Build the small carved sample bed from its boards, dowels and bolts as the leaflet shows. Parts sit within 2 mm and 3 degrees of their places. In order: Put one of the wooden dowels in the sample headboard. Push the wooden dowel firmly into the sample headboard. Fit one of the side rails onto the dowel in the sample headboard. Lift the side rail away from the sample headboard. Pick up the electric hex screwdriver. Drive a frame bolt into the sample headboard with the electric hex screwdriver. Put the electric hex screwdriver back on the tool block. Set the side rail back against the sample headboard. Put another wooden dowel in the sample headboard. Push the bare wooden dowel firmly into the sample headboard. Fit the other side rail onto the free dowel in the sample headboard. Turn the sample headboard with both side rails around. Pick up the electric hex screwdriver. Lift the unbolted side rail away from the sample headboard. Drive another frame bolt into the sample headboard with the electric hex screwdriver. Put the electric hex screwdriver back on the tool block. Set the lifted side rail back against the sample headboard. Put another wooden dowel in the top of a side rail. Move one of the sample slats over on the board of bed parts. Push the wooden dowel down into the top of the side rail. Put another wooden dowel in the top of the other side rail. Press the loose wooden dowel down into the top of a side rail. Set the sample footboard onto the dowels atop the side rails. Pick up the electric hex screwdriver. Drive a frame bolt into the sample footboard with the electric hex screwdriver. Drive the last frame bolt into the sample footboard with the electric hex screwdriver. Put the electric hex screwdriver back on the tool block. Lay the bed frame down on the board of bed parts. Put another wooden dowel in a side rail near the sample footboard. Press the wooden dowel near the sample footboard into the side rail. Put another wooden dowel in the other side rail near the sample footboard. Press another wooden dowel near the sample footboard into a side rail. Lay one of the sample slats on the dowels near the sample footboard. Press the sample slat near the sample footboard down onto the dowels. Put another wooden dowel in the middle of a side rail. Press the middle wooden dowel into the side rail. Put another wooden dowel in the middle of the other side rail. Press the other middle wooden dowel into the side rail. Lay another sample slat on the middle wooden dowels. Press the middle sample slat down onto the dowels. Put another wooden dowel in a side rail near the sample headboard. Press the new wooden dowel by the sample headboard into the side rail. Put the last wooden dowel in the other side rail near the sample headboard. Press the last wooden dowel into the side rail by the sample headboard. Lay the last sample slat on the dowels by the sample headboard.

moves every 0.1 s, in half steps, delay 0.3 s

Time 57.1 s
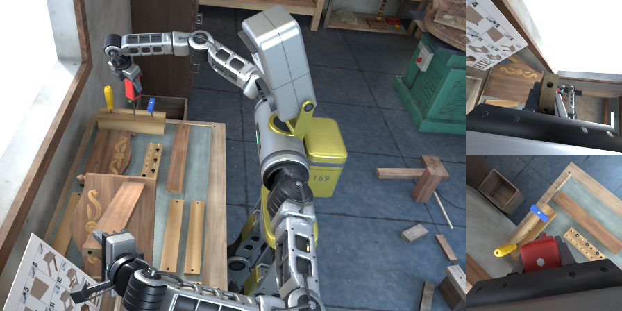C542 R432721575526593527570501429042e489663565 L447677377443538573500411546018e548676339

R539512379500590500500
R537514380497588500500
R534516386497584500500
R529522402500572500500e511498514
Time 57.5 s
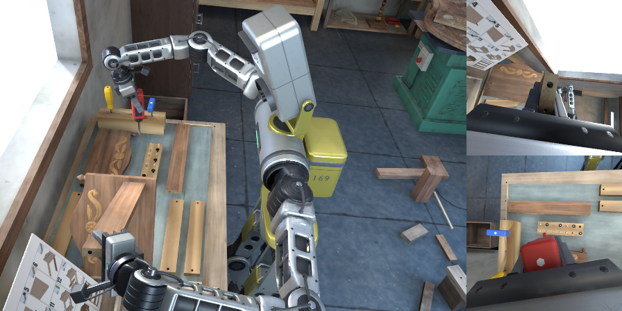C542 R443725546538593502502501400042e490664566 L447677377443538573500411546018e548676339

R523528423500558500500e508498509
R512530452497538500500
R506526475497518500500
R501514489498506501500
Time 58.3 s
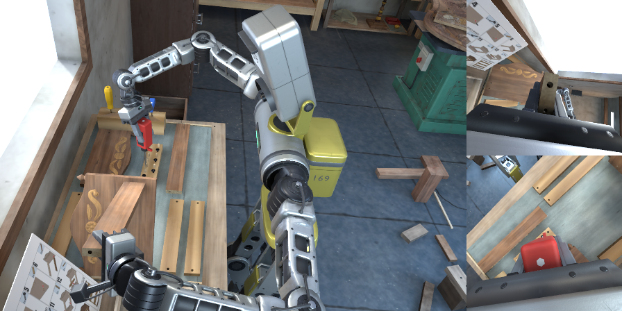C542 R449733525533593481450500414042e492665569 L447677377443538573500411546018e548676339

R496506485
R495510478
R495514478
R496514485
R498512491
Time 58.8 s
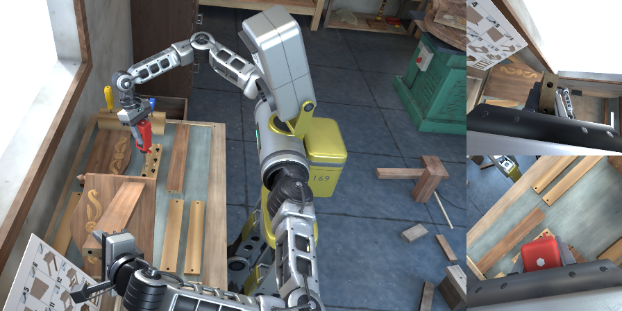C542 R448735521533593481450500413042e490666568 L447677377443538573500411546018e548676339

R499508496
R499506498
R500504500
R500506500
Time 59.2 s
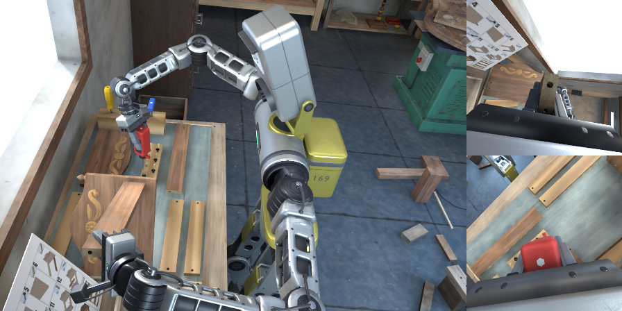C542 R448738520533593481450500413042e489667566 L447677377443538573500411546018e548676339

hold
R498506501
R499504498
R502500496
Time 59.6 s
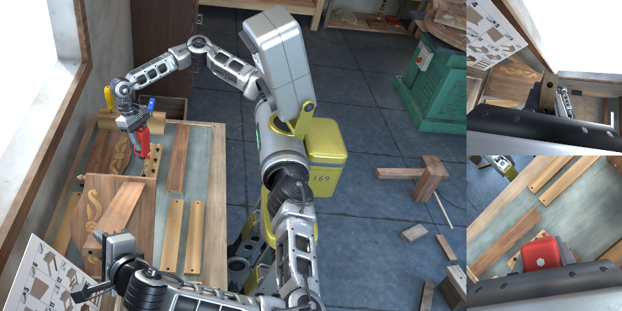C542 R447738519533593481450500413042e489667566 L447677377443538573500411546018e548676339

R504502499
R504500502
R501500504
R498500504
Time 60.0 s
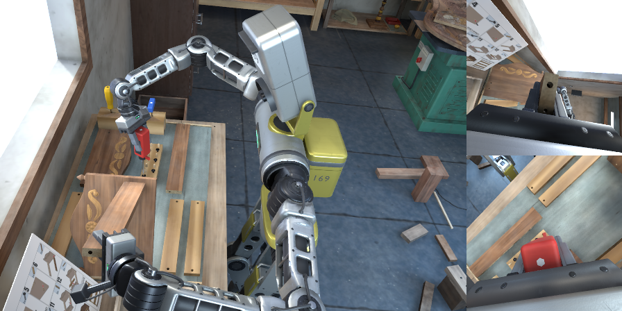C542 R448738519533593481450500413042e489668566 L447677377443538573500411546018e548676339

R497500503
R496500498
hold
R502500499
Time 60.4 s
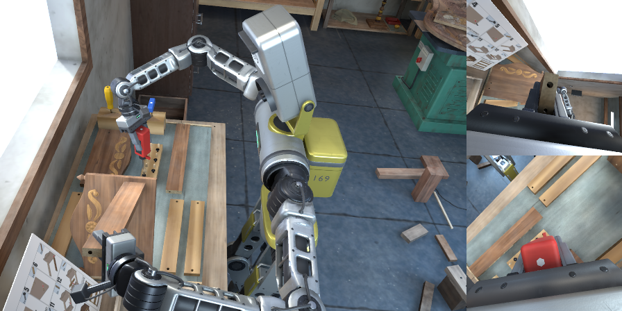C542 R448738520533593481450500413042e489668566 L447677377443538573500411546018e548676339

hold
hold
hold
hold
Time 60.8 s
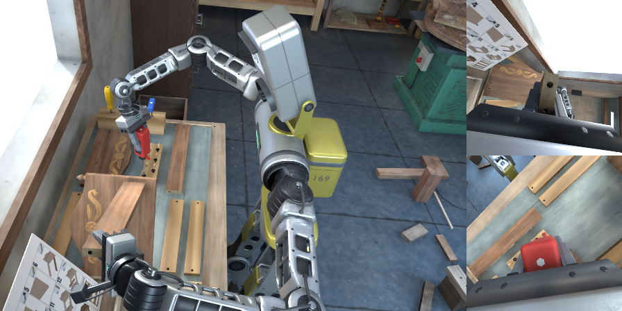C542 R448738520533593481450500413042e489668566 L447677377443538573500411546018e548676339

hold
hold
hold
R499492498
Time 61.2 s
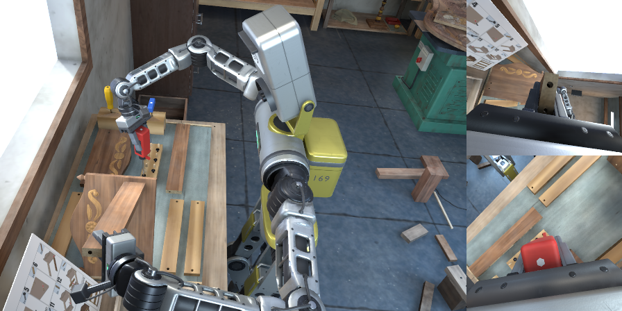C542 R448738520533593481450500413042e489668566 L447677377443538573500411546018e548676339

R500480500
R499460498
R500448497
R502452496492496506500
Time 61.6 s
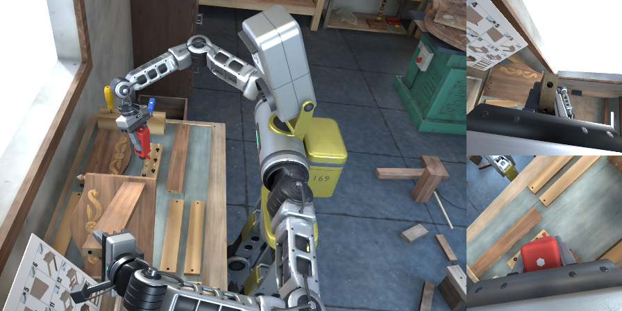C542 R448737520533593481450500413042e489667566 L447677377443538573500411546018e548676339

R501462494484492515500
R500482490473484527500
R500498484462476538500
R503512482455472546500
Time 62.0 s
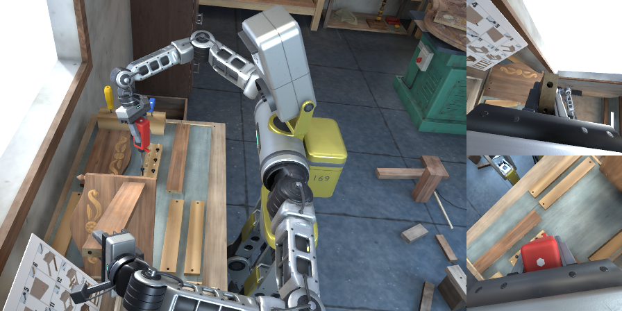C542 R448727519528593477453492412042e493664570 L447677377443538573500411546018e548676339

R504516479450472550500
R507520479449470551500
R507524479449468551500
R508528481449470551500
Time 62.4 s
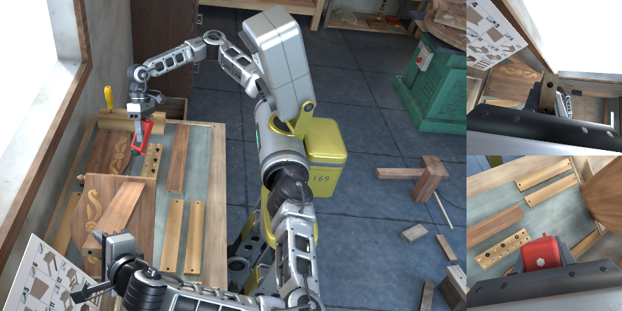C542 R448729515505586449480451415042e504671583 L447677377443538573500411546018e548676339

R509528482450472550500
R510528484452472549500
R510528484452472549500
R513528484453470550500
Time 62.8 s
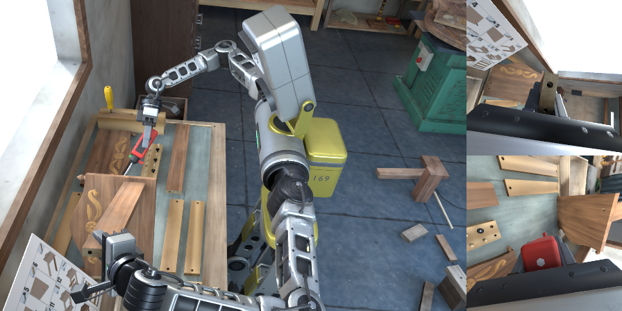C542 R450735510491559420523423441042e515684590 L447677377443538573500411546018e548676339

R516528485450470553500e486570473
R516526485449470554500
R517524483450470553500
R517518479457474545500
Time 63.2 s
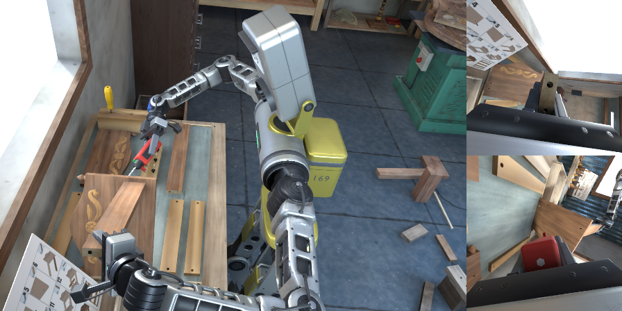C542 R453742507496522403562424480042e515699587 L447677377443538573500411546018e548676339

R514508473465480536500
R512500470477486526500
R507494474487492513500
R502492483494496505500
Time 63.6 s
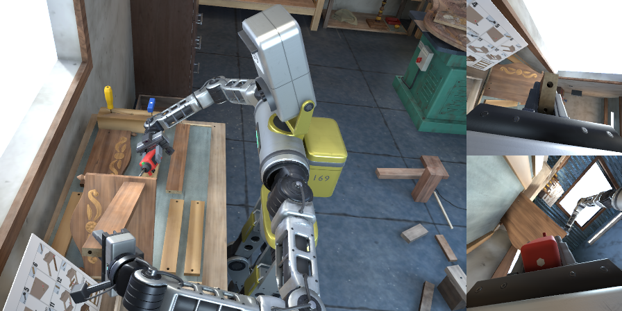C542 R456746503513490401585449517042e508714574 L447677377443538573500411546018e548676339

hold
R500498497
hold
hold
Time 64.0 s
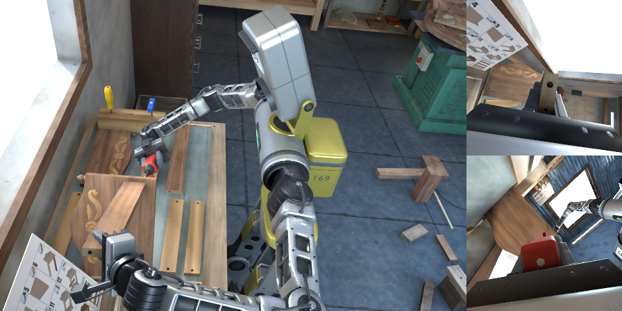C542 R457745499518485403587456523042e507717571 L447677377443538573500411546018e548676339

R501494494
R500486487
R499482483
R499482480
R499484483
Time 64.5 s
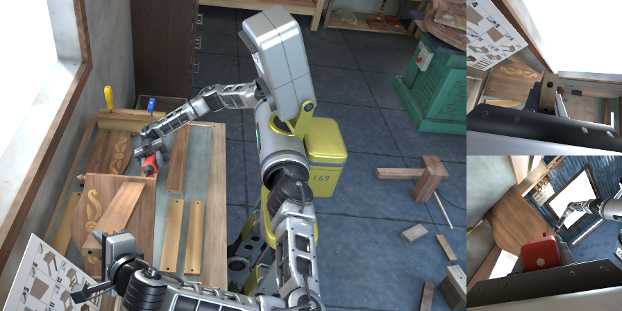C542 R457744498518485403587456523042e507716571 L447677377443538573500411546018e548676339

R499488486
R502490486
R502490486
hold
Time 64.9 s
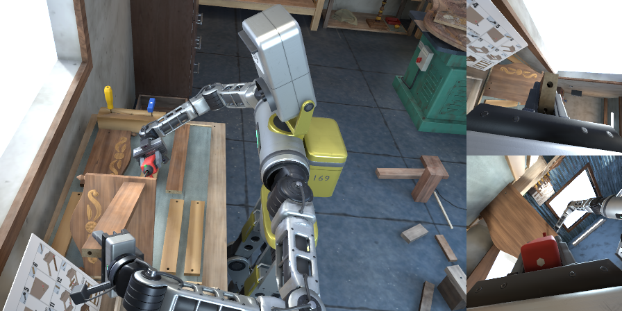C542 R457741495518486403587456522042e507715572 L447677376443538573500411546018e548676339

hold
hold
hold
hold
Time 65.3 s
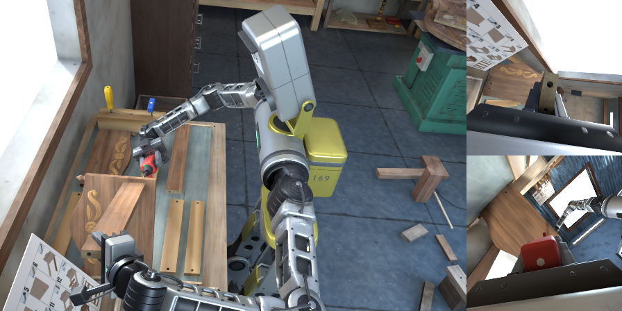C542 R457741494518485403587456523042e506715572 L447677376443538573500411546018e548676339

hold
hold
hold
hold
hold
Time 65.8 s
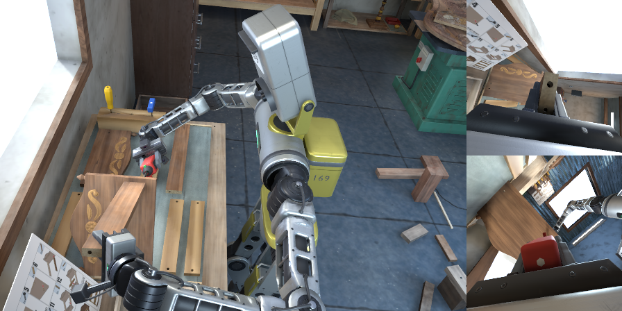C542 R457740493518485403587456523042e506715572 L447677377443538573500411546018e548676339

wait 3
R500504510
R500510523
R500514528
R502512524
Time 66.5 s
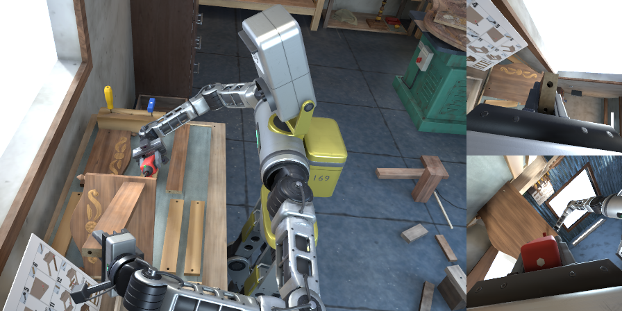C542 R457741494518485403587456523042e506716572 L447677377443538573500411546018e548676339

R501506514
hold
hold
hold
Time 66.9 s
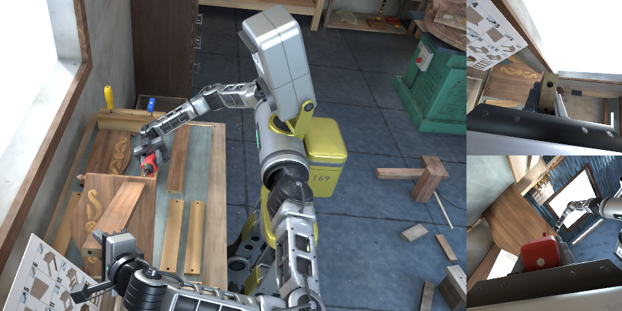C542 R457743499518485403587456523042e507716572 L447677377443538573500411546018e548676339

hold
hold
R502496499
hold
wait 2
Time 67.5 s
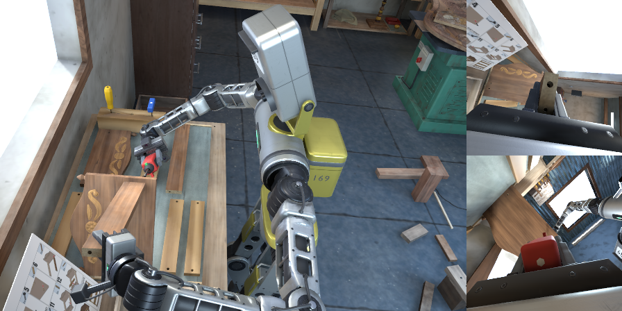C542 R457743499518485403587456523042e507716572 L447677377443538573500411546018e548676339

R499496493
R499492486
R498488478
R500488477
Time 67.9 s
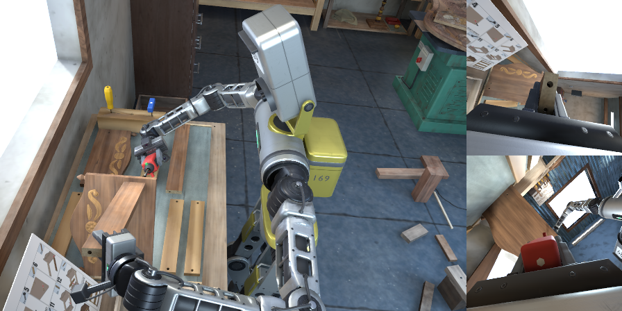C542 R457743498518485403587456523042e507716572 L447677377443538573500411546018e548676339

R501490482
R498492488
R499494493
R501496494
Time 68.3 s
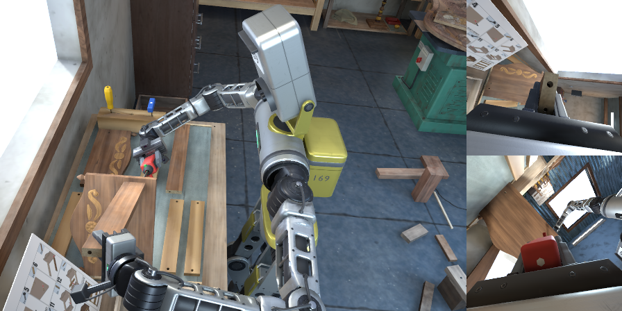C542 R457741494518485403587456523042e507716571 L447677377443538573500411546018e548676339

hold
hold
hold
hold
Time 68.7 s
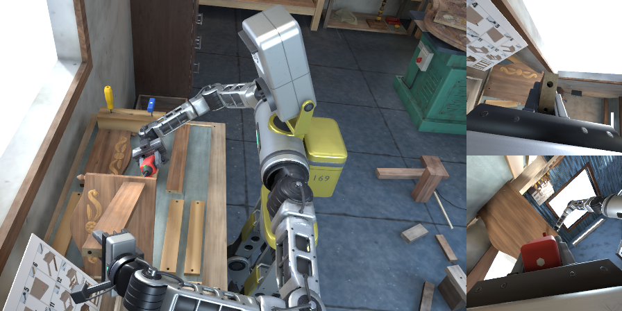C542 R457740493518485403587456523042e506716571 L447677377443538573500411546018e548676339

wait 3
R501496494
R500494490
R500494490
R501494492
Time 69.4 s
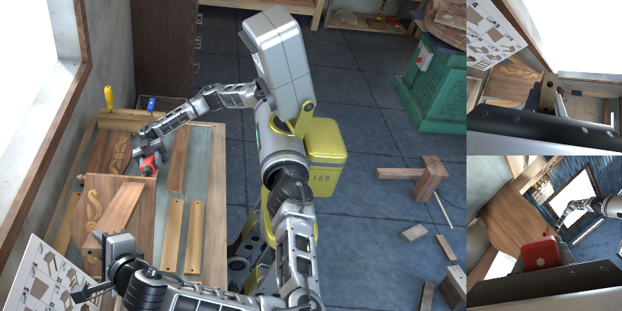C542 R457740493518485403587456523042e506716571 L447677377443538573500411546018e548676339

R501494492
R500492490
R500492490
R501492489
